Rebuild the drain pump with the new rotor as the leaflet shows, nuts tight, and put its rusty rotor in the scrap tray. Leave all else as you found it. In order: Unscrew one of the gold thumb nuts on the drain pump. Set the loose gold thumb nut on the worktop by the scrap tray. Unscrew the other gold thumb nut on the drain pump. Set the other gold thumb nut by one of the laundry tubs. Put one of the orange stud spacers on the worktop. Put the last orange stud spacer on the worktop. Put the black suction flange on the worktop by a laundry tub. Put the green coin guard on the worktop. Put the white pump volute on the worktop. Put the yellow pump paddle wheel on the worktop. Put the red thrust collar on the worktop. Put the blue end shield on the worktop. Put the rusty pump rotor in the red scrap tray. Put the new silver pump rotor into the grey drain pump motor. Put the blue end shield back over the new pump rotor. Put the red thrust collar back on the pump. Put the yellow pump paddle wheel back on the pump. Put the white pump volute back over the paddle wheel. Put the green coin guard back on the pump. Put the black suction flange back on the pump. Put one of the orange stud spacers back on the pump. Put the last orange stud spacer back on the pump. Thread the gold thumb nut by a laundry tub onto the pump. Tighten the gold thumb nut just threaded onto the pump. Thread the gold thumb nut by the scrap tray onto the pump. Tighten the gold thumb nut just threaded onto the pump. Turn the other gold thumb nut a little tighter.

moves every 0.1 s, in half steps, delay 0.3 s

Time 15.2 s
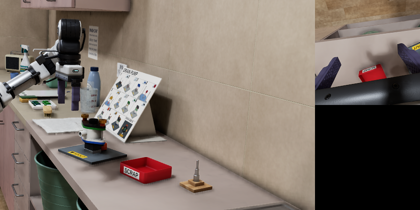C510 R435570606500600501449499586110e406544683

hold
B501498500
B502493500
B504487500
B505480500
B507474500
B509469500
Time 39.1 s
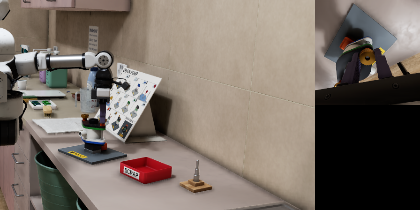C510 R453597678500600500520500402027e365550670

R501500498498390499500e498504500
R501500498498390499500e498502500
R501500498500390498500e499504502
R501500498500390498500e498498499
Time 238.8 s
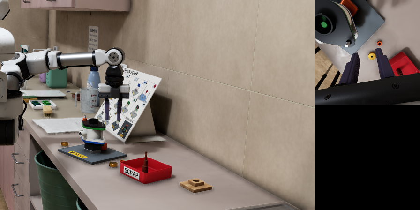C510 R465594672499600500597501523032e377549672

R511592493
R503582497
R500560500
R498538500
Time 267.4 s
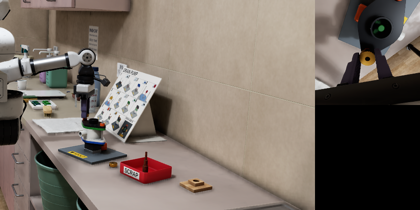C510 R434597696500600500481500402027e351559669

R498500500502610500500e498500499
R498500500502610500500e497496497
R498500500502610500500e496502499
R498500500502610500500e498496499
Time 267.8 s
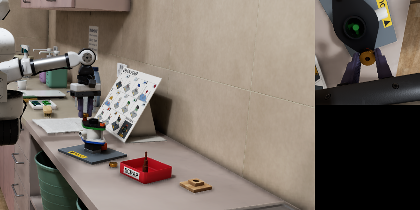C510 R434597696500600500415500448027e351559669

R498500500502610500500
R499500502502610500500e500502500
R499500502500610502500e500496498
R498500500500602502510
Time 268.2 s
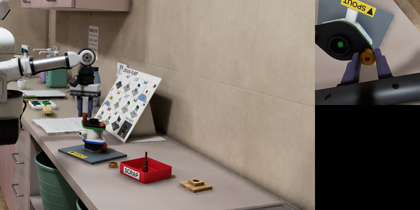C510 R434597696500600500404500527027e351559669

R500500500500564500509
R500500500500524500500
hold
hold
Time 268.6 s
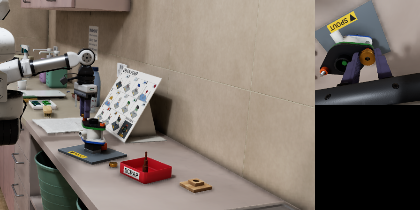C510 R434597696500600500449500586027e351560669

hold
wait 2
R500500500500454500500e498480492
R500500500500408500500
R498500500500392500500
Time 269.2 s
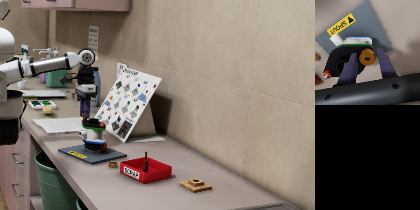C510 R434597696500600500453500588036e351561670

R500500500500392500500
R500500500500392500500
R500500500500392498500
R500500500500390498500e499488494
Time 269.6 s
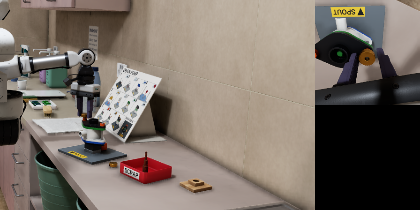C510 R434597696500600500410500543036e350556667

R500498500498390499500e500498500
R500500500498392499500e501506504
R500500500500392500500
R500500500500390500500e500502500
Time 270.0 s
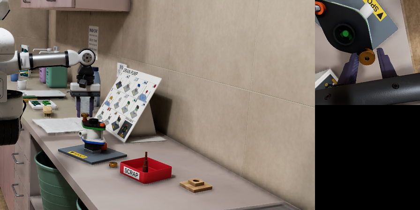C510 R434597696500600500407500463036e350551665

R500500500500390500500
R500500500498392499500e501508504
R500498500500392500500e500502502
R500500500500390500500e500500500
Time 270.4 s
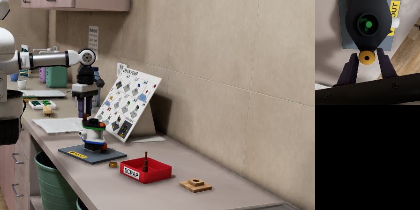C510 R434597696500600500464500407036e350550665

R500500500500390500500e500498498
R500500500500392498500e499506502
R500500500500392498500e498502500
R500500500498390499500e500504502
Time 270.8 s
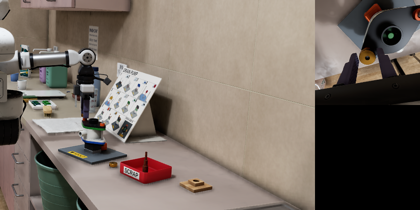C510 R434597696500600500543500410036e351550665

R500500500498390500500e500502500
R500500500500392500500e501494498
R500500500500392500500e500498500
R500500500500390500500e500500500
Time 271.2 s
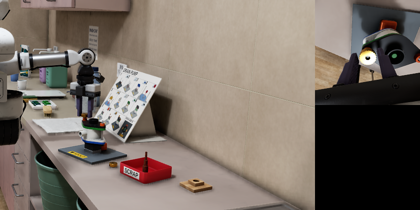C510 R434597696500600500595500470036e350551665

R500500500500390500500e500504502
R500500500500390500500
R500500500498392499500e500500500
R500498500498392499500e500502500
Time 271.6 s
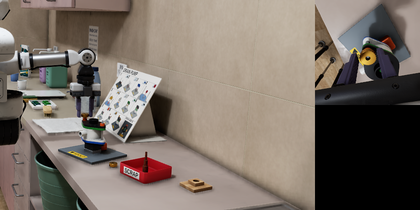C510 R434597696500600500587500549036e350551665

R500500500500398500464e500514506
R500500500500430500500
R500500500500466500500
R498500500500486500500
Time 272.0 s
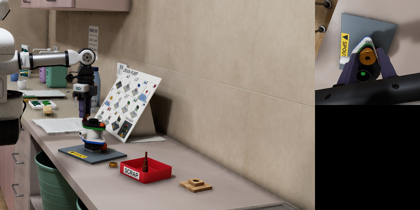C510 R434597696500600500524500597036e350550665

R500500500
hold
hold
hold
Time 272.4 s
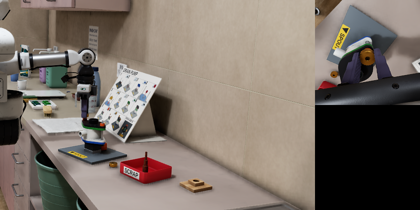C510 R434597696500600500499500600026e350551665

hold
R500500500500546500500e500522510
R500500500500594500500
R500500500500610500500
R500500500500610502500
R500500500502610501500e501508504
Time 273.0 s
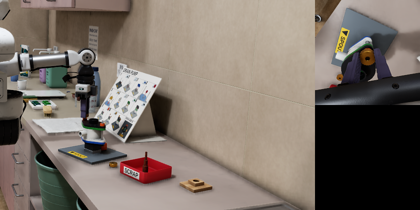C510 R434597696500600500522500597026e350553666

R500500498502610500500
R500500498502610500500e500508502
R500500498502612500500e497496497
R500500498502612500500
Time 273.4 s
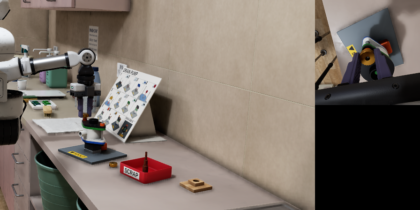C510 R434597696500600500587500549026e351558669

R498500499502610500500e497494497
R498500499502610500500
R498500499502610500500e497494497
R498500499500612502500e499490496
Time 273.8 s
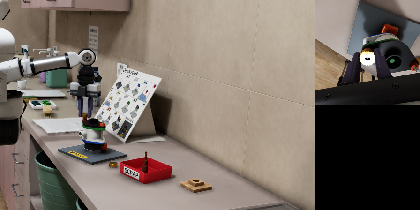C510 R434597696500600500595500469026e351560669

R498500499502612501500
R498500499502610501500e498500499
R498500499502610501500e498498499
R498500499502610501500e500494498
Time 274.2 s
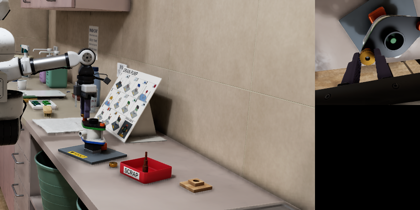C510 R434597696500600500541500409026e351558668

R498500500502610501500e497494497
R498500500502612500500e498500499
R498500500502612500500e497496497
R498500500502610500500
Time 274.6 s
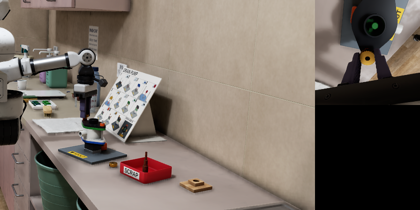C510 R434597696500600499461499408026e351559669

R498500500504610499500e496502499
R498500500504610499500e495496497
R498500500502610500500e496502499
R498500500502610500500e497496497
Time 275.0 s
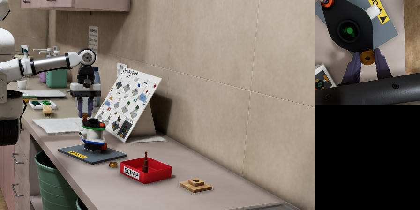C510 R434597696500600499405499467026e351559669

R498500500502612500500
R498500500502612500500
R498500500502602500511e504522509
R500500500502564500500
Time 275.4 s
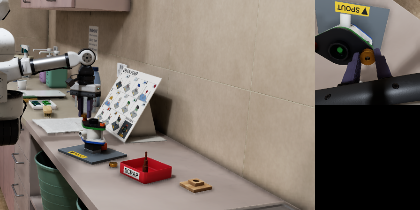C510 R434597696500600500412500548026e351559669

hold
R500500500500504500500
hold
hold
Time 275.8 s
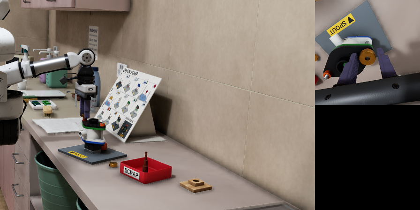C510 R434597696500600500454500589037e351563670

R500500500500454500500
R500500500500408500500
R500500500500392500500
R500502500500392498500
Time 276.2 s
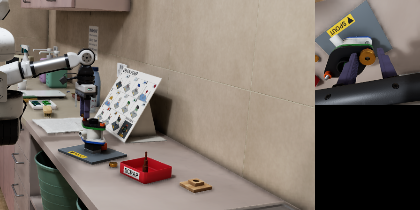C510 R434597696500600500451500587037e351563670

R500500500500390498500
R500500500500390500500e498462484
R500500500500390500500
R500500500500390498500e500478490
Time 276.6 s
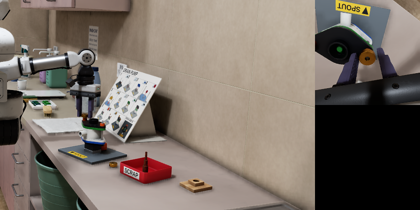C510 R434597696500600500403500525037e351557668

R500498500498392499500e499492496
R500500500498392499500e500504502
R500500500500390500500e500504502
R500502500500390500500e500506502
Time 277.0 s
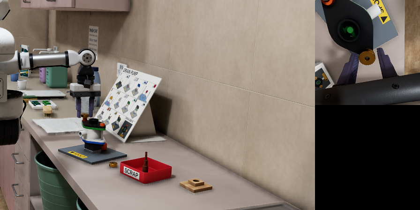C510 R434597696500600500416500446037e350551665

R500500500500390500500e500500500
R500500500500392498500e500494498
R500500500500392498500e500500500
R500500500498390500500e500500500
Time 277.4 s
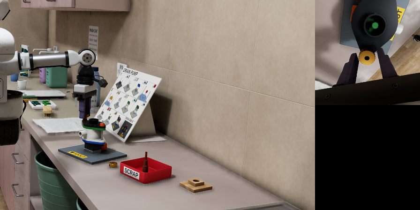C510 R434597696500600500482500402037e350551665

R500500502498390500500e500504502
R500500500500390500500
R500500500500390500500e498502500
R500500500500392500500e498502500
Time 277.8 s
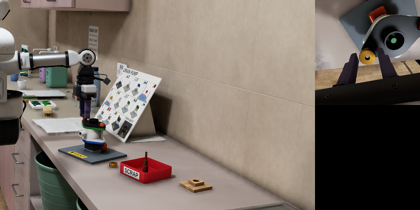C510 R434597696500600500560500420037e350551665

R500502500500392498500e499508502
R500500500500390500500e498500499
R500500500500390500500e501508504
R500500500500390500500
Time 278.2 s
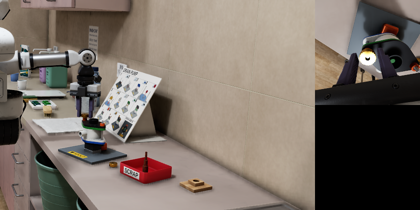C510 R434597696500600500599500489037e350550665

R500500500498392499500e500498498
R500498500498392499500e498502500
R500500500500390500500e499508504
R500502500500396500463e500504502
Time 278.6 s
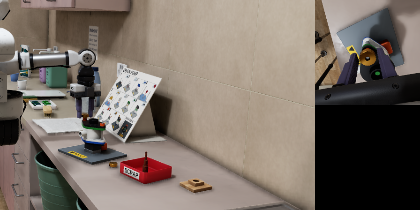C510 R434597696500600500576500566037e350550665

R500502500500430500500
R500500500500466500500
R500498500500488500500
R500500500
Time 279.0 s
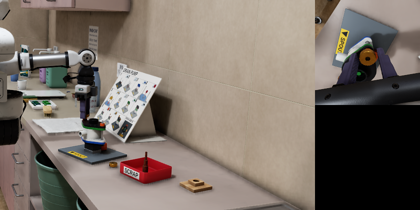C510 R434597696500600500509500600037e350551665

hold
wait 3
R500500500500546500500
R500500500500592500500
R500500500500608500500e500542518
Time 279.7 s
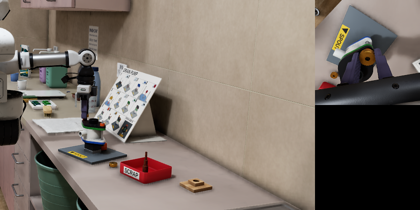C510 R434597696500600500500500600027e350550665

R500500500500610500500
R500500500500610502500
R500500498500610502500e500506502
R500500498500610500500
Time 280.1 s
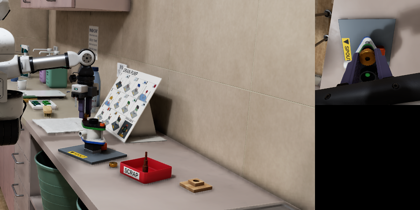C510 R434597696500600500560500580027e350556667

R500500498500610500500e498498499
R498500499502610500500e497492497
R498500499502612500500
R498500499500612500500e498500499
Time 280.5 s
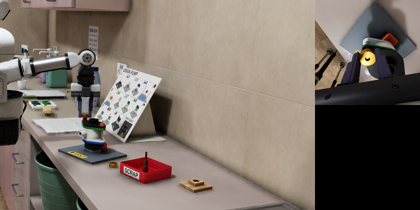C510 R434597696500600500599500510027e351560669

R498500499500610500500
R498500499500610502500e500496498
R498500499500610502500e499490496
R498500499500610502500e500498500
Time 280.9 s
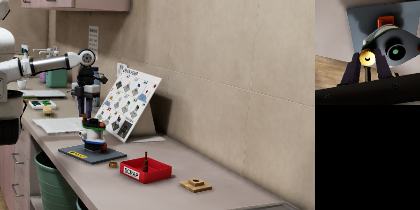C510 R434597696500600500574500433027e351559669

R498500499502610501500e500496498
R498500500502610501500
R498500500502610501500e500500500
R498500500502610501500e497494497
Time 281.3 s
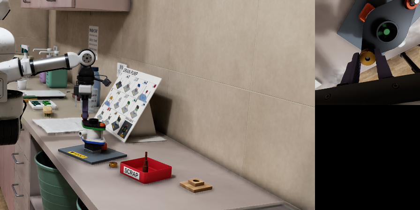C510 R434597696500600500501500400027e351559669

R498500500502610500500e498498499
R498500500502610500500e497494497
R498500500502612500500
R498500500502612500500e498504500
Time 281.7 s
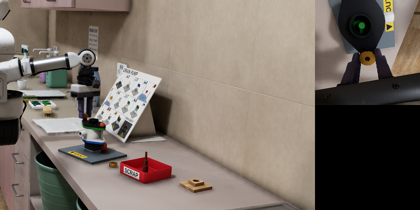C510 R434597696500600500427500431027e351559669

R498500500502610500500e497494497
R498500500502610500500e498498499
R498500500502610500500e497496497
R498500500502610500500
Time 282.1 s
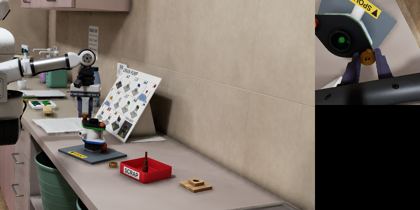C510 R434597696500600499400500508027e351560669

R498500500502602500500
R498500500500564500500
R498500500500524500500
Re500494498
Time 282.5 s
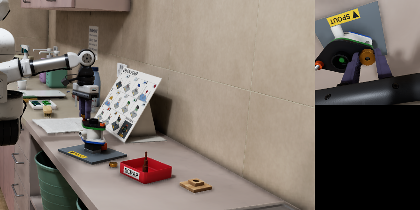C510 R434598696500600500438500578027e351560669

hold
hold
R498500500500498500511
hold
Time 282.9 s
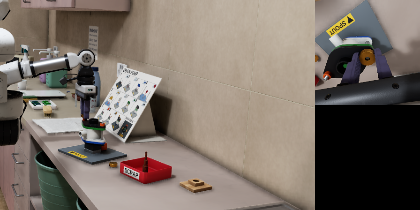C510 R434598696500600500454500589027e351562670

hold
R500500500
hold
hold
hold
